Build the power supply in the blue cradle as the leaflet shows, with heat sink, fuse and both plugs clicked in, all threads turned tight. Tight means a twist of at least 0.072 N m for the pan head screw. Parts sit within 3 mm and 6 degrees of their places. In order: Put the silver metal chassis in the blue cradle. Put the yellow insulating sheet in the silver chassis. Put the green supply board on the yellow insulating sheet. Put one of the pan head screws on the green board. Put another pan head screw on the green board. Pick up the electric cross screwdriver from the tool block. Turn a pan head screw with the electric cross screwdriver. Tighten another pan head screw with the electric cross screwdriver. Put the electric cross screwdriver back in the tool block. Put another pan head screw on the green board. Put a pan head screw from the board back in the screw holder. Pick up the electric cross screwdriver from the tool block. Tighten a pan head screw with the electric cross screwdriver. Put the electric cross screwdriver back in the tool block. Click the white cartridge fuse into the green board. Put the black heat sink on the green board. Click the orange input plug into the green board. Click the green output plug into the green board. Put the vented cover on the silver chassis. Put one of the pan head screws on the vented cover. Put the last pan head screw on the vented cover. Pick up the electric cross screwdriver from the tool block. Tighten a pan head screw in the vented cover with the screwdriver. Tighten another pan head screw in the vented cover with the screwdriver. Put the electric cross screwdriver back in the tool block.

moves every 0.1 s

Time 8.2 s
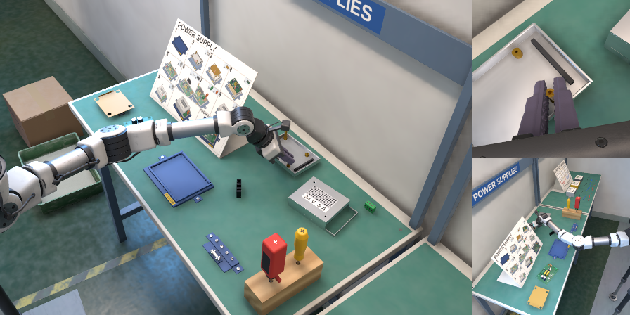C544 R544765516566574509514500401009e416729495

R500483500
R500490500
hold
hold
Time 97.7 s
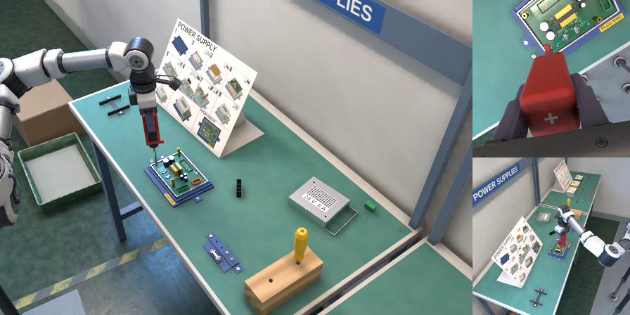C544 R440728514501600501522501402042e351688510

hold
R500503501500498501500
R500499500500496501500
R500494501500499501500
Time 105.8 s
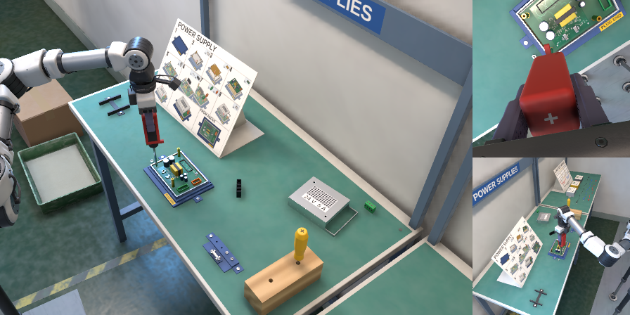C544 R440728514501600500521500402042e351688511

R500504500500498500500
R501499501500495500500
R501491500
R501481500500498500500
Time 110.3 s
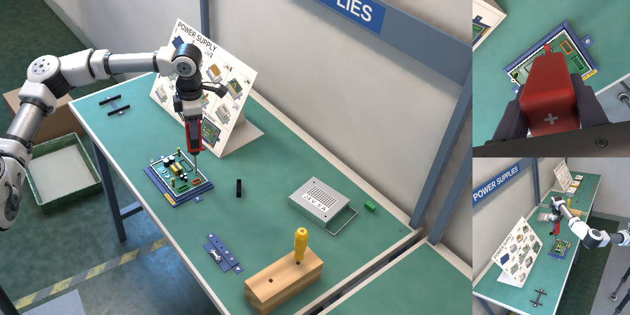C544 R471727504501600501519500402042e382684509

hold
hold
hold
hold
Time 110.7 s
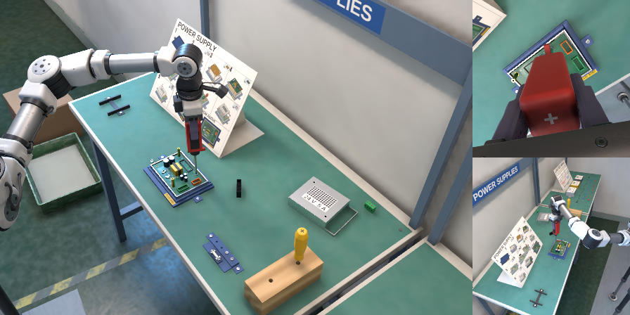C544 R471727504501600500519500402042e382684509

hold
R500509500
hold
hold
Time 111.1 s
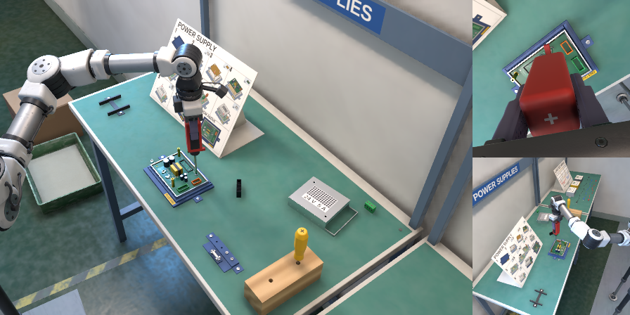C544 R471727504501600501520501402042e382684509

R501509501
hold
hold
hold
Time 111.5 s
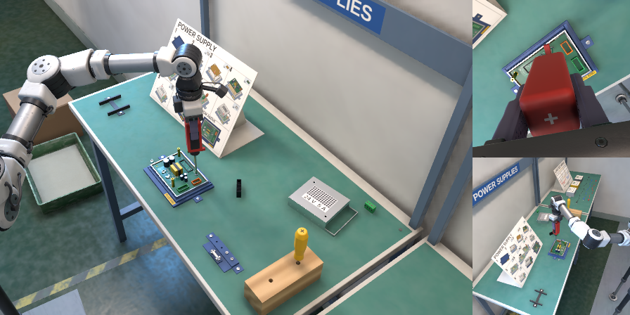C544 R471727504501600501521500402042e382684509

hold
R501505501500500500500
R501500501500498500500
R500492500500498500500
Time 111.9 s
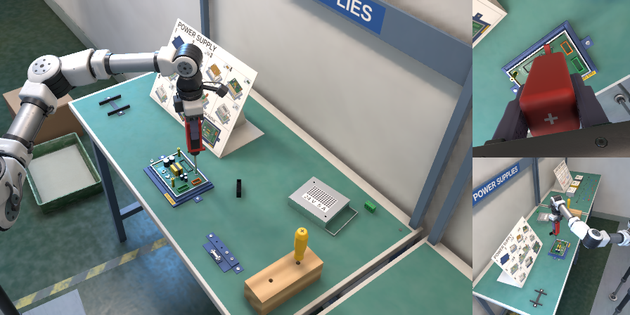C544 R472727505500600500523500403042e382684508

R501481499
R504470491500502499500
R509467481500505499500
R516474469500509500500
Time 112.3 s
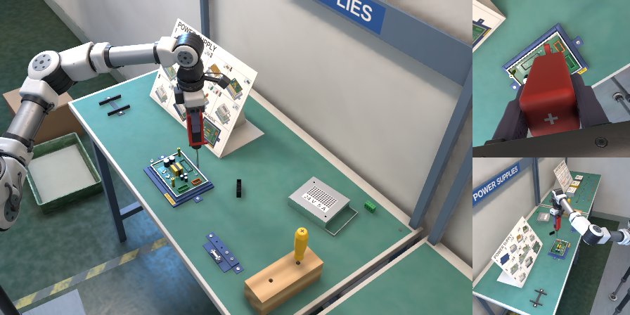C544 R474716500501600500519500402042e384679506

R521481459500513500500
R524488452500515500500
R524492450500516500500
R525494450500517500500
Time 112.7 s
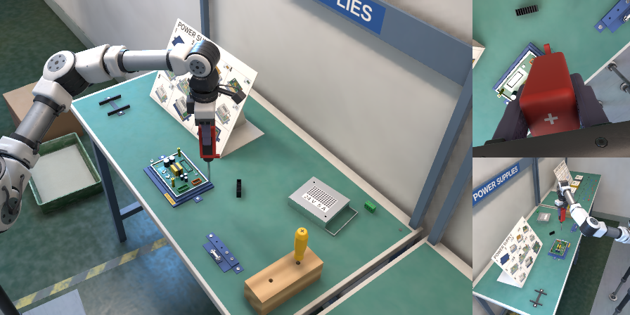C544 R484712480501600500497500400042e396676501

R525494450500517500500
R525494450500518500500
R525494450500518500500
R525493450500519500500
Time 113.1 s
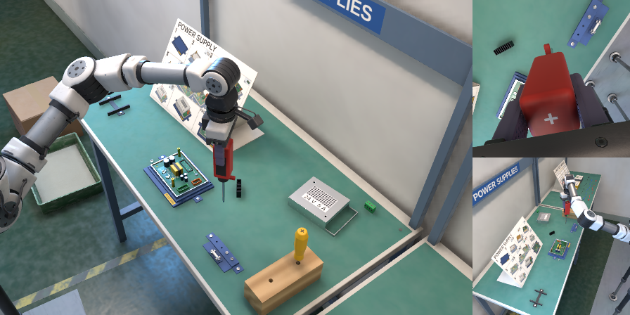C544 R494709459500600500472500404042e411675493

R525493450500519500500
R525493450500519499500
R525494450500519499500
R525494450500519500500
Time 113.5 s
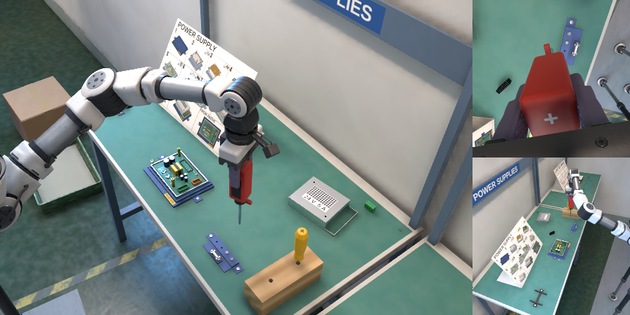C544 R505707439500600500447500416042e425675480

R525494450500518500500
R525494450500517499500
R525494450500516499500
R525499451500516499500
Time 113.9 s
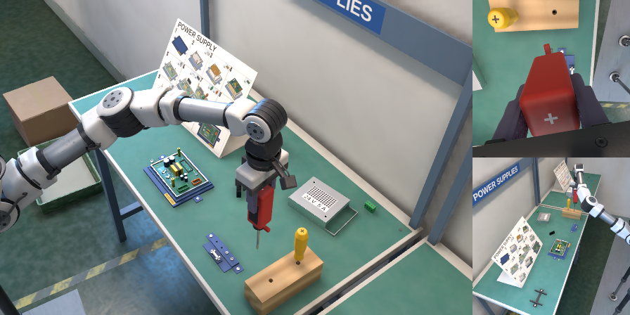C544 R515705418500600500428500431042e438675462

R524505453500515499500
R518515465500511500500
R511520479500506500500
R505515493
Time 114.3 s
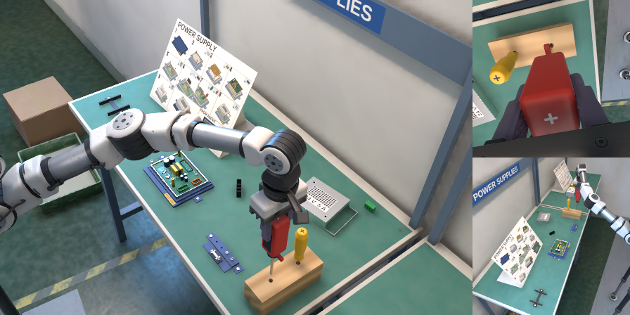C544 R522712405500600500419500442042e445678447

R501505499500501499500
hold
R499499500500500500500
hold
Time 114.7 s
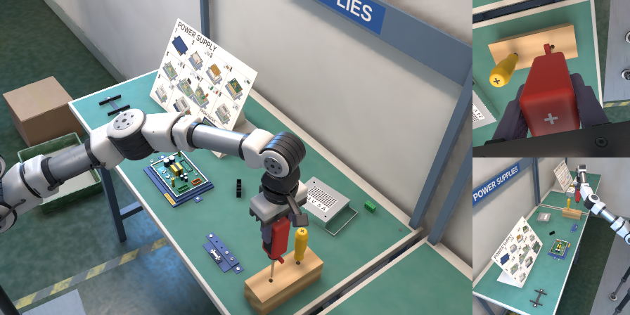C544 R522712405501600500419501442042e445679448

R500502500
R500503500
R500505500499500501500
R500505500
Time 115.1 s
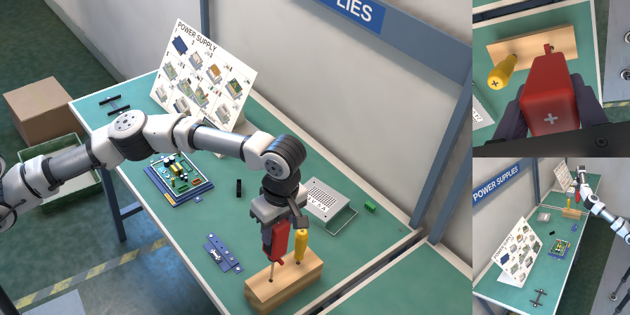C544 R522714405500600499419500442042e446680448

R500505500
R499504500
R499504500
R500504500
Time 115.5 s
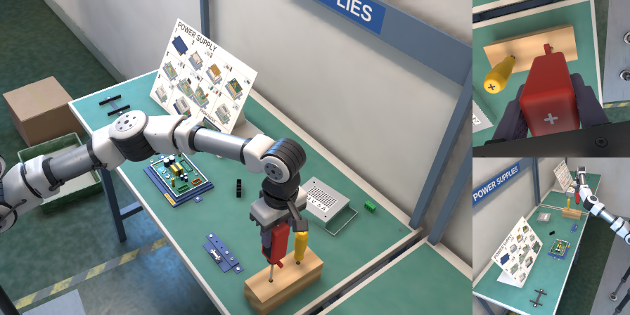C544 R522716405500600499419499442042e446681449

R500505500
R500505500
R500505500
R500504500
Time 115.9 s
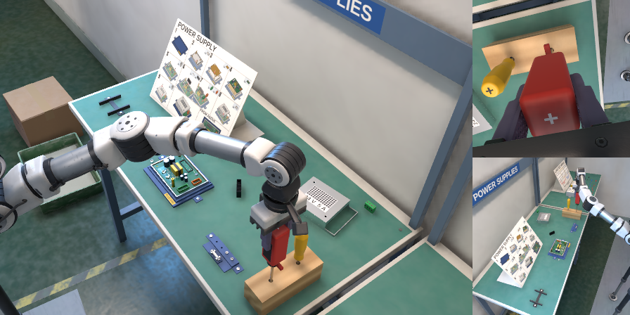C544 R522719405500600499419500442042e446682450

hold
hold
R499499500
hold
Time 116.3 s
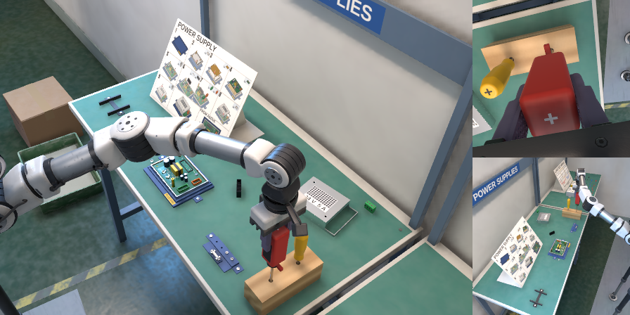C544 R522719405500600499419500442042e446682450

hold
R500508500
R500518500500499500500
R500524500
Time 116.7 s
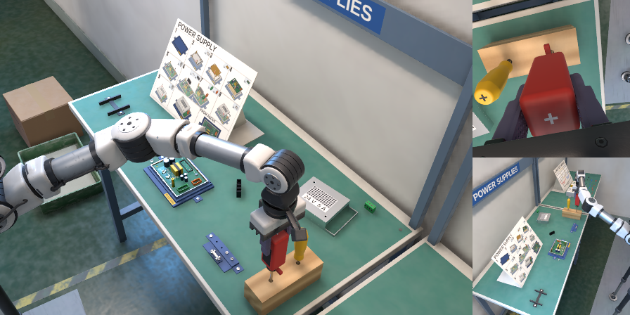C544 R522724405500600499419500441042e446684451

R500522500
R499517500
R500511500500500500518
R500505500
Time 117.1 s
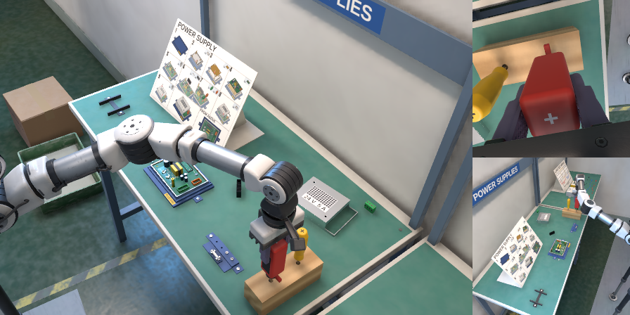C544 R522731405500600499419500441042e446687453

hold
hold
hold
hold
hold
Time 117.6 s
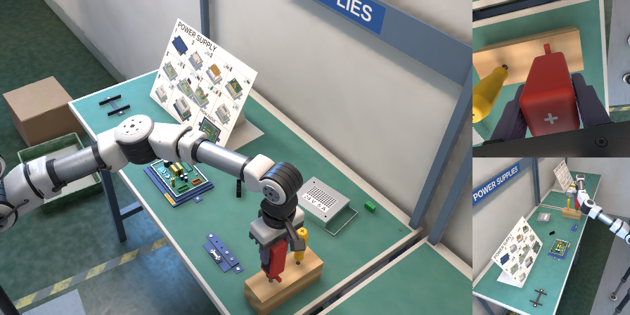C544 R522731405500600499419500441052e446688453

hold
hold
hold
hold
hold
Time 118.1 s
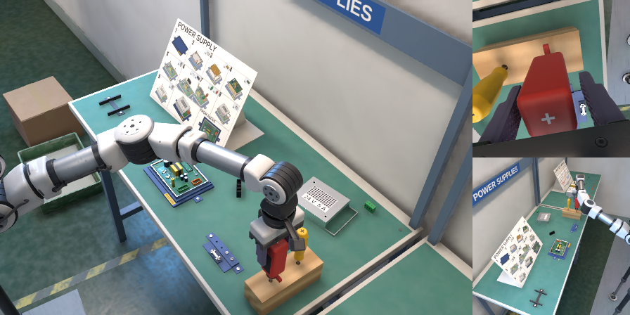C544 R522731405500600499419500441060e446688453

R500488500
R500476500
R500467499
R500465500500500499500
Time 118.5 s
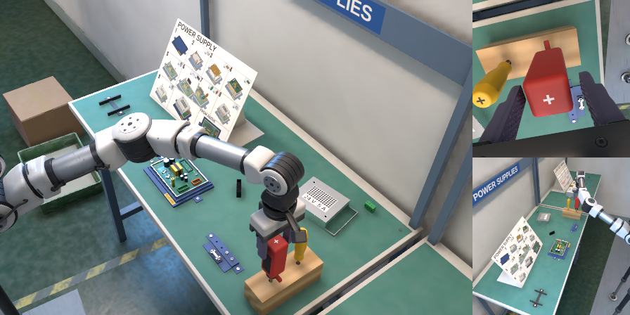C544 R522723405500600499419500441060e446684451

R499465499500500496500
R497467499500500492500
R495477499499500487500
R494490499498500483500
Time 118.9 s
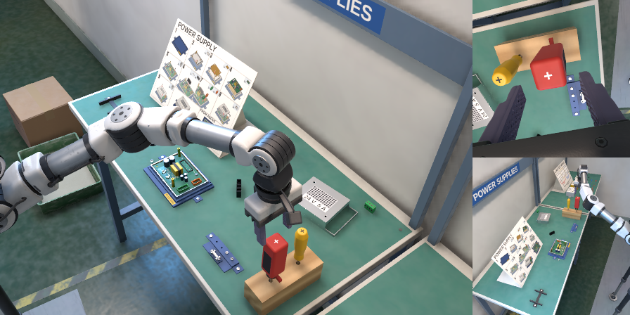C544 R521710405511599499420508441060e442677454

R493500499497500481500
R492505499497500481460e480504541
R488509503498500481460
R484514509498500481460
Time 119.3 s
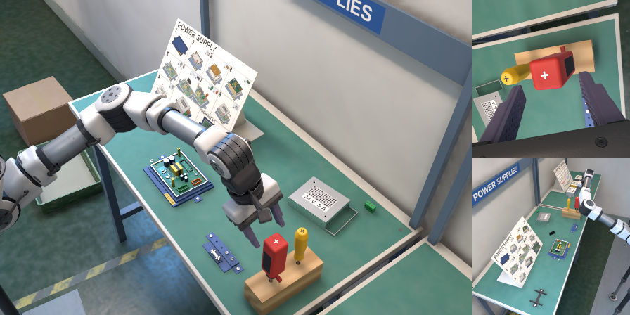C544 R517711405538593496425528441053e434677471

R479521520500500484464
R474527528501500488500
R472531534503500494500
R473533537503499500500
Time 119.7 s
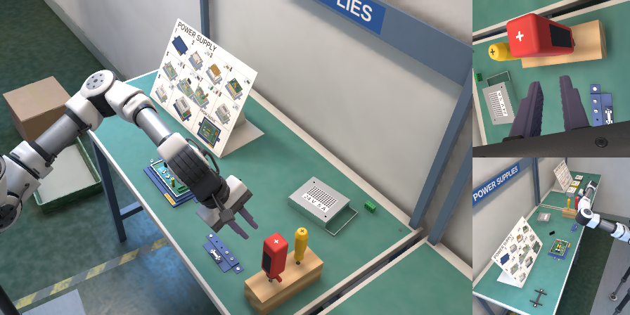C544 R507721415554584497431542441018e420681488

R475537537503499507500
R478541534503500512500
R483540526502500516500
R488537519501500519500
